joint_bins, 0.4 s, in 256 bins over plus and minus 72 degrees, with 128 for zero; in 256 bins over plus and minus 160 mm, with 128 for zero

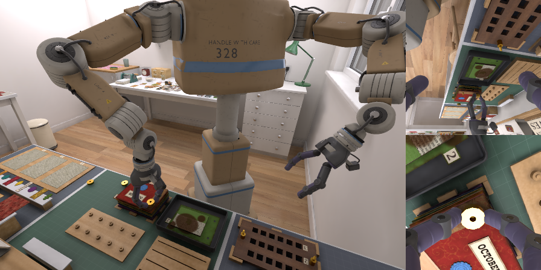R joints 59 58 -105 105 -53 -25 -161, 258 -370 66, 0 0 -100, 36 -93 0, 19, tips 0 -18 145, 0 17 146. L joints 88 9 -127 67 -27 37 -38, 413 35 196, -21 -53 -82, 93 -37 0, 95, tips 0 56 146, 0 -55 147. Torso joints 670. Base. Camera 735 -343 560, -84 26 -48, 29 96 1

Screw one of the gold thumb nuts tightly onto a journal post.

127 128 129 127 129 128 133 8 128 128 128 128 128 128 128 128 128 128 128 128 128 192 128 128 128 128 128 128 128 128 128 128
